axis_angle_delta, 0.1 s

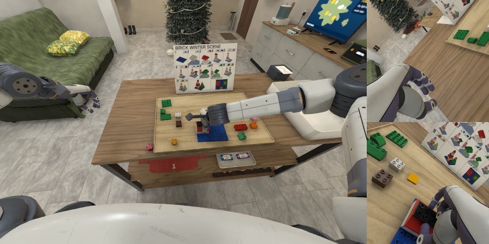R 527 -62 849, 0 0 -100, 99 15 0, 20, tips 17 23 106, 17 70 107, 6 45 63, -10 43 56, -22 42 51. L 469 429 991, 0 0 -100, -99 17 0, 16, tips 15 -31 124, 24 -62 126, 6 -62 125, -10 -40 66, -22 -39 60. Base. Head 5 51. Camera 126 7 1365, 62 6 -78, 9 -100 0

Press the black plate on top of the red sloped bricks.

right position: 0.0 0.0 0.3; gripper: 2.1; thumb: 0.0 -0.1 0.0; index: 0.0 0.0 0.0; middle: 0.0 -0.1 0.4; ring: 0.0 -0.2 0.2; little: 0.1 -0.1 0.1
left position: 0.0 0.0 0.0; gripper: 1.6; thumb: 0.0 0.0 0.0; index: 0.0 0.0 0.0; middle: 0.0 -0.1 0.1; ring: 0.0 0.0 0.0; little: 0.0 -0.1 0.0
base: 0.0 0.0 0.0
